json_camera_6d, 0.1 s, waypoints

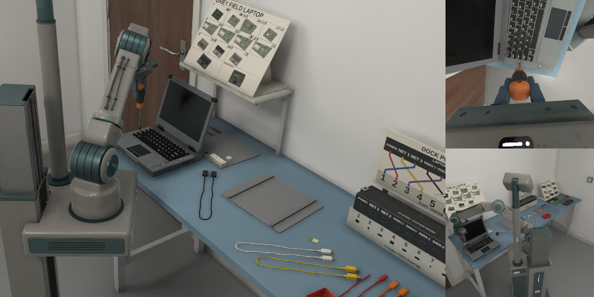R -333 -221 2024, -5 88 46, -56 36 -75, 31. Base. Camera 1013, 8 -87 -48
{"arm": {"position": [-0.333, -0.221, 2.024], "rotation": [0.829, 0.296, -0.474, -0.557, 0.360, -0.749], "gripper": 0.031}, "base": [0.000, 0.000, 0.000]}

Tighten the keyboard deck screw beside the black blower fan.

{"arm": {"position": [-0.329, -0.220, 2.028], "rotation": [0.019, 0.461, -0.887, -0.997, -0.058, -0.051], "gripper": 0.022}, "base": [0.000, 0.000, 0.000]}
